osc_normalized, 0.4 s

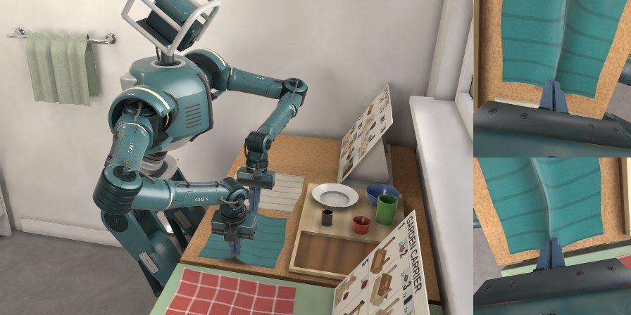R 323 -252 798, -1 22 -98, 100 6 0, 3. L 309 -33 796, 0 -20 -98, -100 -6 1, 2. Base. Camera 657 -1284 1616, -28 85 -45, 95 31 0

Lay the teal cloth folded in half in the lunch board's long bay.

[0.160, -0.016, 0.497, -0.003, -0.080, 0.093, 0.90, 0.046, -0.080, 0.495, -0.054, 0.005, 0.120, 0.99, 0.000, 0.000, 0.000]
